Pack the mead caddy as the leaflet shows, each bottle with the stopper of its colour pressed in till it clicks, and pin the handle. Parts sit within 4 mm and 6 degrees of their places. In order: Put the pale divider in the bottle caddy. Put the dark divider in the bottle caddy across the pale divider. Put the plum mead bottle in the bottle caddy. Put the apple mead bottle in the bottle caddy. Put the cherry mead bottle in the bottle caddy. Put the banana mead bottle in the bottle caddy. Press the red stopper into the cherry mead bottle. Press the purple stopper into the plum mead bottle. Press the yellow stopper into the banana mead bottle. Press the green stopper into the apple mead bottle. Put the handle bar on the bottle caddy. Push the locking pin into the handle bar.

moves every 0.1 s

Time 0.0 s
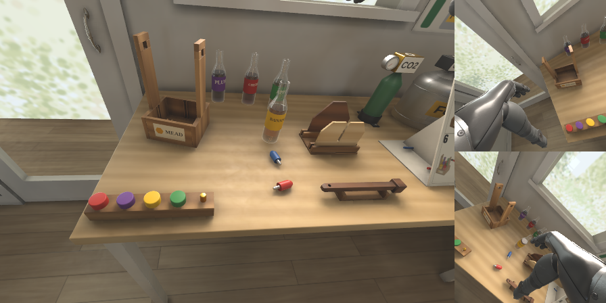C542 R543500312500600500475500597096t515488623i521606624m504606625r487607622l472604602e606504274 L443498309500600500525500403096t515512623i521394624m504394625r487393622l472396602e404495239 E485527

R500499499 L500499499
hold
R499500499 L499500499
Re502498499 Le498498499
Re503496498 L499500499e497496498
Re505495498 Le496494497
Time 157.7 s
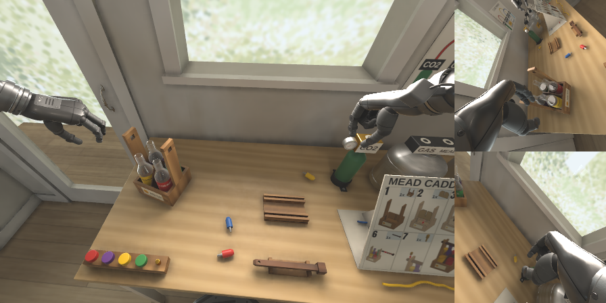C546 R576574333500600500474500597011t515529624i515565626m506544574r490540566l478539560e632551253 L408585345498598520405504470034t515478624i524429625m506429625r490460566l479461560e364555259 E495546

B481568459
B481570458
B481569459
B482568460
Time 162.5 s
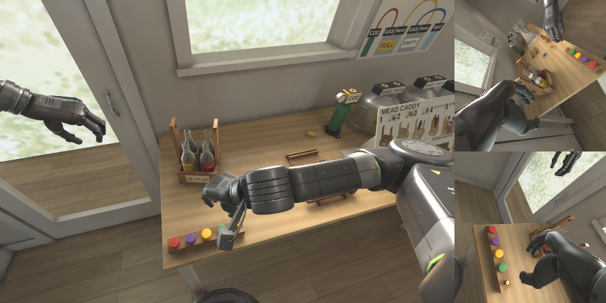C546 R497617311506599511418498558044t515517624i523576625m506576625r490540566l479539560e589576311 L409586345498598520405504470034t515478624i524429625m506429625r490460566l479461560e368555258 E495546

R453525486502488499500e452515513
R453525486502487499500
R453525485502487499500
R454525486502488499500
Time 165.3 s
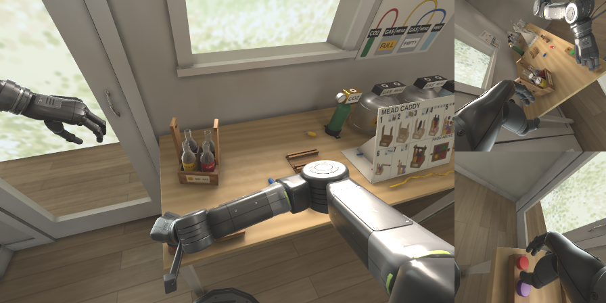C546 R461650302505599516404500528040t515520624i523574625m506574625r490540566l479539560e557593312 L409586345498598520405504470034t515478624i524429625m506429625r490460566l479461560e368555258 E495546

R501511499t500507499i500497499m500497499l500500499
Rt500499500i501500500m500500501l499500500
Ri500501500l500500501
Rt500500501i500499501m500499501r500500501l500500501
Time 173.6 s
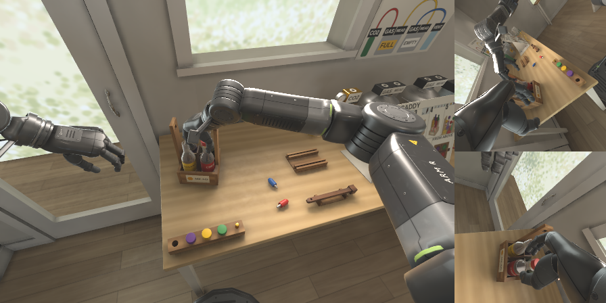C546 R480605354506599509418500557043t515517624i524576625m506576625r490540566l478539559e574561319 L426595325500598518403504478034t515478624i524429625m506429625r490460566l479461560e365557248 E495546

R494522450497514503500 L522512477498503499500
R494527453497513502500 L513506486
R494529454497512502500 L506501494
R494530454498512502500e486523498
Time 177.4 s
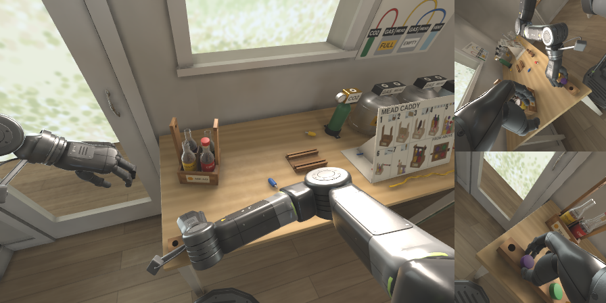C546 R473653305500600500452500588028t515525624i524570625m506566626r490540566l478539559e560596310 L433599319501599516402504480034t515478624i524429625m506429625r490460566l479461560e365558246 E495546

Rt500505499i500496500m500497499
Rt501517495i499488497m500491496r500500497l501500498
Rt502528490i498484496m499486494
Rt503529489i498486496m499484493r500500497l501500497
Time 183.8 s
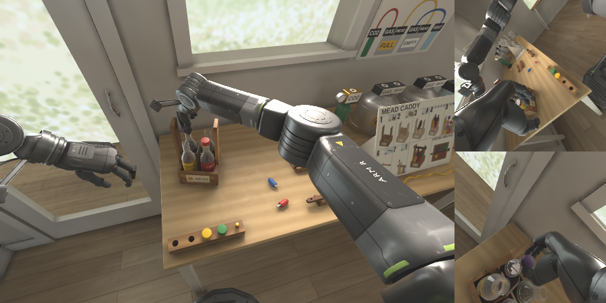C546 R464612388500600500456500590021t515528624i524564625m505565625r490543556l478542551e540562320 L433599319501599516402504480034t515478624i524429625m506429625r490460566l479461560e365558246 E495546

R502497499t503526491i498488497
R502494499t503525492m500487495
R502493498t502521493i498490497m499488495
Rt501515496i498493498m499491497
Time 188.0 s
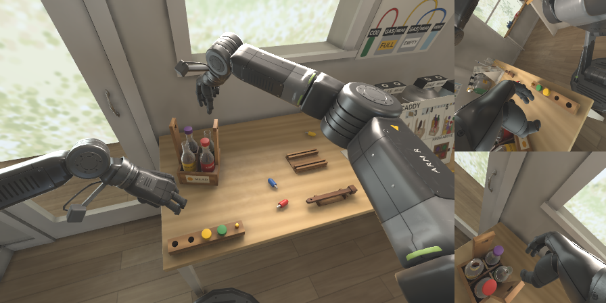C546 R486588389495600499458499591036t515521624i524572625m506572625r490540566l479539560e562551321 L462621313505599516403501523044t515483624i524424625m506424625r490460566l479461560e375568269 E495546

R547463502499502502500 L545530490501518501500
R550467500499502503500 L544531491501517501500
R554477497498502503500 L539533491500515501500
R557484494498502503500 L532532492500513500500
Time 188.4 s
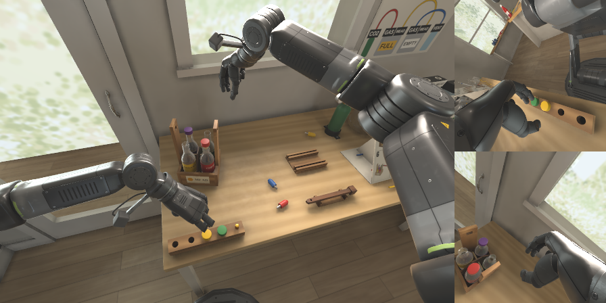C546 R505576389491600497461499592036t515521624i524572625m506572625r490540566l479539560e578547318 L480635309508599515411500546044t515483624i524424625m506424625r490460566l479461560e387578282 E495546

R558496490498501503500 L519527495501508500500
R556507486499501503500 L508519498501503500500
R553516483499502503500e549513476 L501509499
R551522482498502503500 Le500500502
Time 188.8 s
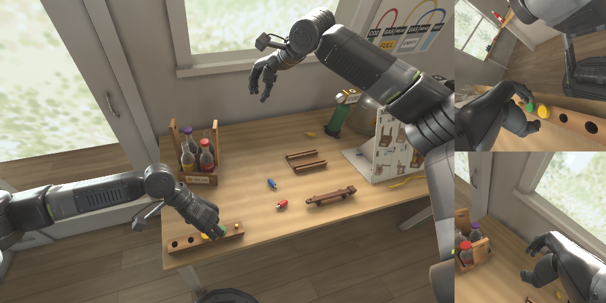C546 R528577384487599496463498593036t515521624i524572625m506572625r490540566l479539560e597551310 L484644308508599515415499552044t515483624i524424625m506424625r490460566l479461560e392583285 E495546

R550525482498502503500 L499499499
R549525482498501503500
R549525482499501503500
R549525482499502503500
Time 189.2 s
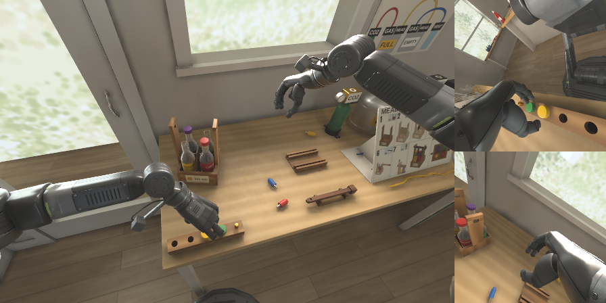C546 R548587377482598495465499594036t515521624i524572625m506572625r490540566l479539560e613557297 L484643308509598515415499552044t515483624i524424625m506424625r490460566l479461560e392582285 E495546

R549526481498502503500
R549526481498502503500e527506464
R548525481499501503500e524501465
R549525482499502503500
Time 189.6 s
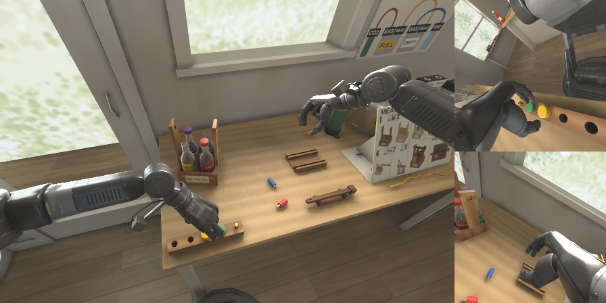C546 R566597371478597493468499595036t515521624i524572625m506572625r490540566l479539560e625560282 L484643308509598515415499552044t515483624i524424625m506424625r490460566l479461560e392582285 E495546

R549526481499502503500
R549525482499502502500
R549526481499501502500
R548525481498501503500
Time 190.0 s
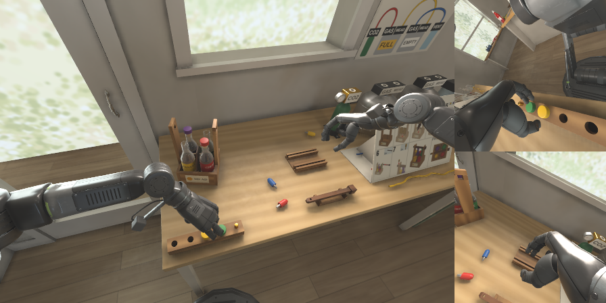C546 R588610363474596493470499595036t515521624i524572625m506572625r490540566l479539560e631560269 L484643309509598515415499552044t515483624i524424625m506424625r490460566l479461560e391582286 E495546

R548525482499502503500
R549525482499502503500
R548525482499502502500
R546524482499502502500
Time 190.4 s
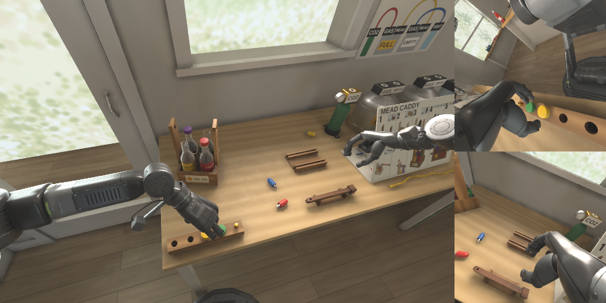C546 R608620356469595492473500596036t515521624i524572625m506572625r490540566l479539560e634560261 L484643309509598515415499552044t515483624i524424625m506424625r490460566l479461560e391582286 E495546

R537519485499501502500
R526513490
R512506495
R503501498
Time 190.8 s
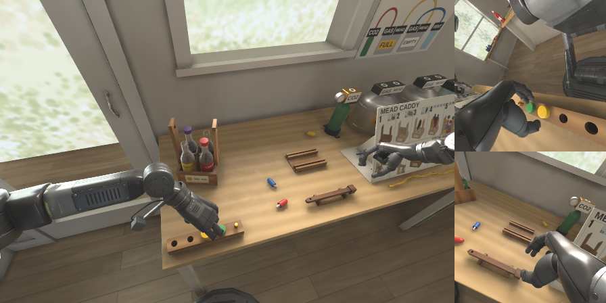C546 R620627352467594491474500596036t515521624i524572625m506572625r490540566l479539560e634560260 L484643309508598515415499552044t515483624i524424625m506424625r490460566l479461560e391582286 E495546

hold
R499498499500501500500
hold
R499499499
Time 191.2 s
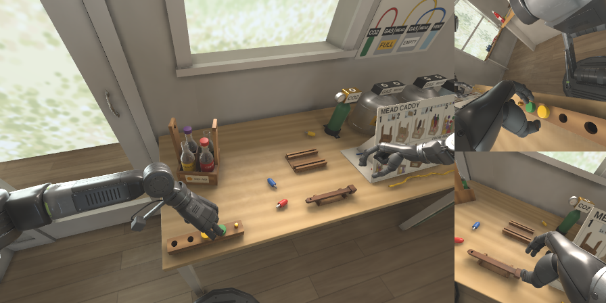C546 R620626352467594491474500597036t515521624i524572625m506572625r490540566l479539560e634560259 L484643308509598515415499552044t515483624i524424625m506424625r490460566l479461560e391582286 E495546

hold
hold
R497499499 L498500499
R496499499
L498499499
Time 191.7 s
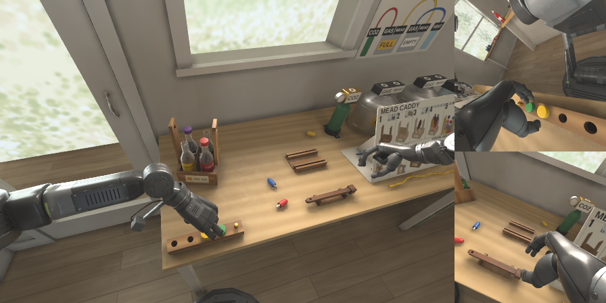C546 R619627351467594491474500597036t515521624i524572625m506572625r490540566l479539560e634560259 L484643308508598515415499552044t515483624i524424625m506424625r490460566l479461560e391582285 E495546

hold
hold
hold
L499511500
L498522500500501499500t500498500i500503500m500502500
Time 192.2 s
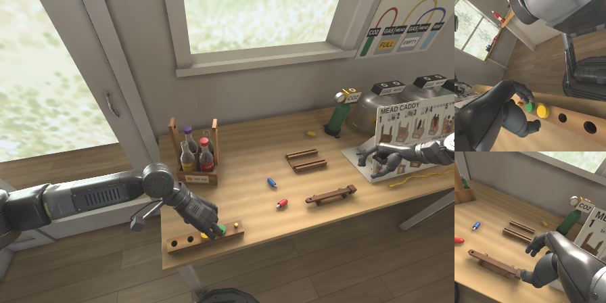C546 R619627351467594491474500597036t515521624i524572625m506572625r490540566l479539560e634560259 L484644309509598515415499552044t515483624i524424625m506424625r490460566l479461560e391583285 E495546

L498525500t500495500i500502500m500501500
L498519500t501489498i500504499m500504499r500500498l500499498
L499511499t500498500i500501500m500501500r500500499l500500499
Lt500503500r500500501l500500501
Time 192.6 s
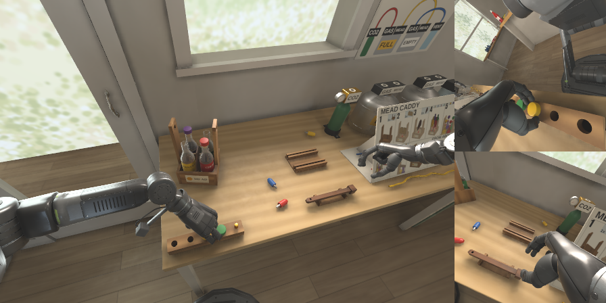C546 R619627351467594491474500597036t515521624i524572625m506572625r490540566l479539560e634560259 L483653309509598515415500553033t515475624i524427625m506427624r490460565l479461559e392587284 E495546

Lr500500501l500500501
Lt500499500i500502500m500502500
L499499500t500494500i500508500m500508500
Li500505500m500510500
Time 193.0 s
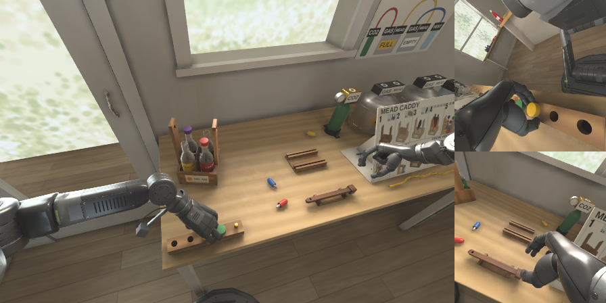C546 R619627351467594491474500597036t515521624i524572625m506572625r490540566l479539560e634560259 L483653309509598515415500553033t515477624i524428626m506429625r490460566l478461560e392587284 E495546

Li500500499m500504500
Lt500497500i499499499m500504500
Lt501491498i499509499m500504499r500500499l500500499
Lt502481494i499514497m500509496r500500497l501500497
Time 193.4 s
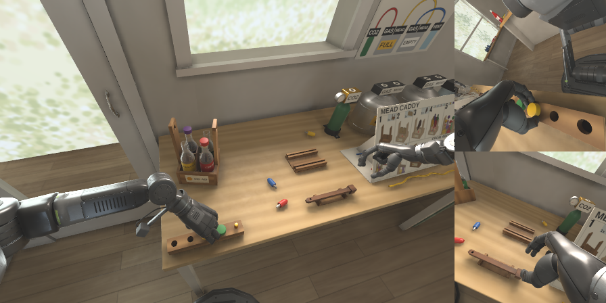C546 R619627351467594491474500597036t515521624i524572625m506572625r490540566l479539560e634560259 L483653309509598515415500553026t515473624i524430625m506434625r490460566l478461559e392587284 E495546

Lt501483495i499512498
Lt501481494i498510497m500511495r500500497l501499497
Lt501480493i498511497r500500497
Lt502476492i498512497m499512495r500500497l500500498
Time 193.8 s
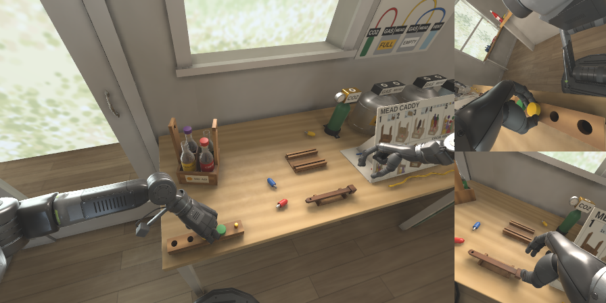C546 R619627352467594491474500597036t515521624i524572625m506572625r490540566l479539560e634560259 L483653309510598515415500553023t515471624i524433625m506435625r490460563l479460556e392587284 E495546

Lt503474490i498514496m499514494r500500497l500500498
Lt503473489i498515496m499515494r500500497l500500498
Lt503471488i498517495m500516493l500499498
L499492500t503471489r500499498l500499498
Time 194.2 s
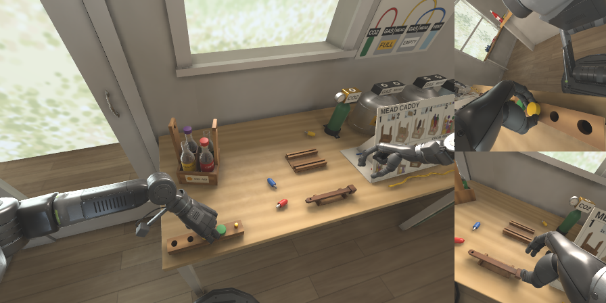C546 R619627352467594491474500597036t515521624i524572625m506572625r490540566l479539560e634560259 L483653309510598515415500553022t515470623i524433625m506435625r490460559l479460553e392587284 E495546

L499477500
L497464507500496500500t502475491i498514496m499514495r500499498l500499498
L493458520500491500500t501483495i498510498m499510497e493477505
L489458532500487500500t501484495i498509498r499499499
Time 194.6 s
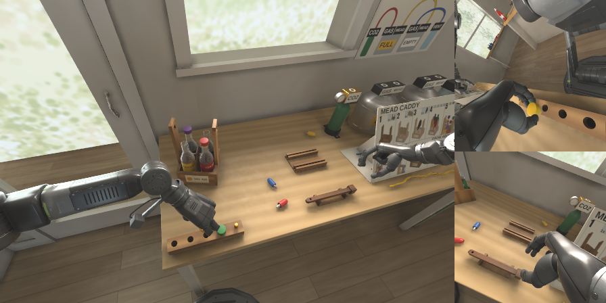C546 R619627351467594491474500597036t515521624i524572625m506572625r490540566l479539560e634560259 L482641312508598515412500548022t515471624i524434625m506435625r490459556l478458551e390581285 E495546

L488459539500484500500t502485496i498508498m500509497r499498499
L487462541500483500500t502486496i499507498m500508497
L486461542500483500500t502487496
L485461542500483500500m500507497
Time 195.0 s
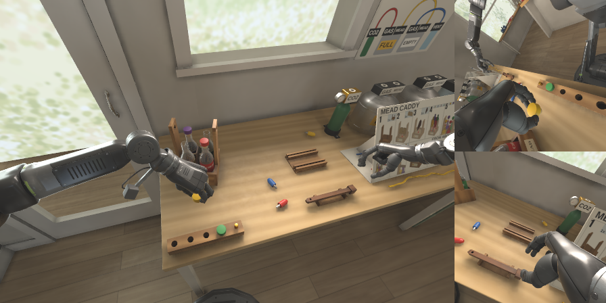C546 R619627351467594491474500597036t515521624i524572625m506572625r490540566l479539560e634560259 L477625329505598517404500527023t515472624i524434625m506435625r490457556l478458550e389573287 E495546

L486461541500483500500t501485496m500508497e501477508
L487461542500483500500t502482495i498508498m500509497
L487461542500483500500t502481494i498509497
L486461542501482500500
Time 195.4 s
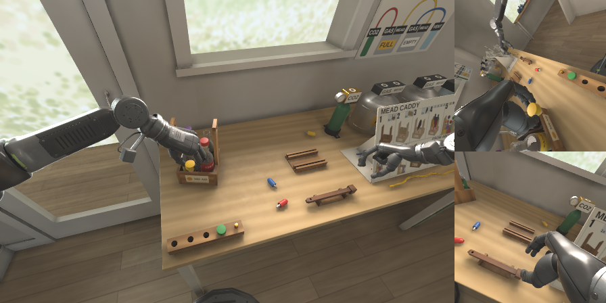C546 R619627351467594491474500597036t515521624i524572625m506572625r490540566l479539560e634560259 L472609346501599517400500503023t515472624i524434625m506436625r490457556l478458550e390565290 E495546

L486460541501482500500t502480494i499510497m499510496
L486462541501482500500t502481494
L485465542500483500500t502479493e515478514
L488483536500485500500m500510496
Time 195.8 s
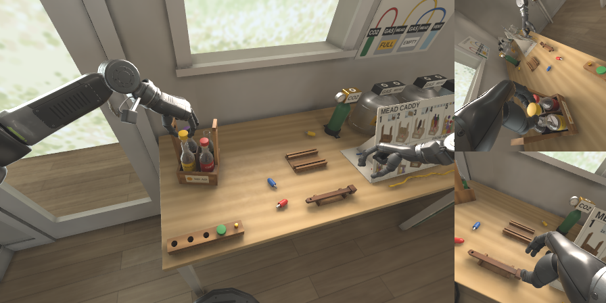C546 R619627351467594491474500597036t515521624i524572625m506572625r490540566l479539560e635560259 L466594364497599516403500477022t515472624i524434625m505436625r490457556l478458550e394557295 E495546

L492513524501490500500t502481494m500509496
L495533511501495501500t502478493i498511497m500511495
L497531503t502480494i498510497m500510496
R499498499 L498518500501499500500
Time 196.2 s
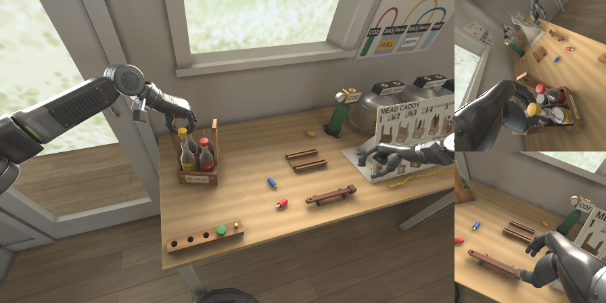C546 R619627351467594491474500597036t515521624i524572625m506572625r490540566l479539560e634560259 L464602371494599516405500468022t515472624i524434625m506436625r490457556l478458550e397560296 E495546

Lt502482495i498509498m500509497
hold
hold
Lt502483495m500508496
